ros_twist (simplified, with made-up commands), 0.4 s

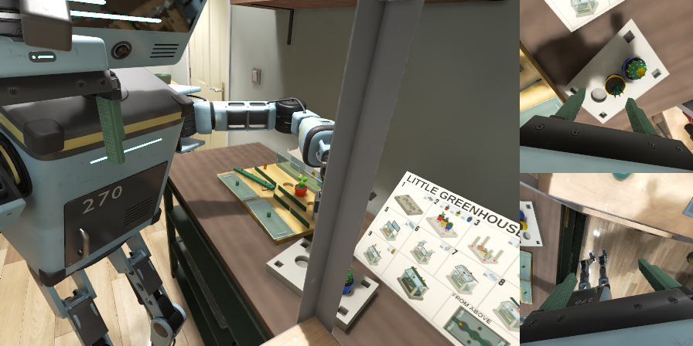R 367 -229 466, 0 0 -100, 0 -100 0, 110. L 540 259 138, 2 1 -100, 33 -94 0, 72. Base. Camera 657 -350 600, -43 79 -44, 86 50 7

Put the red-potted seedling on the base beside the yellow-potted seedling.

right_twist: {linear: {x: 0.000, y: 0.000, z: 0.000}, angular: {x: 0.00, y: 0.00, z: 0.00}}
right_gripper: {position: 0.110}
left_twist: {linear: {x: -0.107, y: 0.182, z: 0.086}, angular: {x: -0.01, y: 0.02, z: 0.38}}
left_gripper: {position: 0.072}
cmd_vel: {linear: {x: 0.000, y: 0.000}, angular: {z: 0.000}}
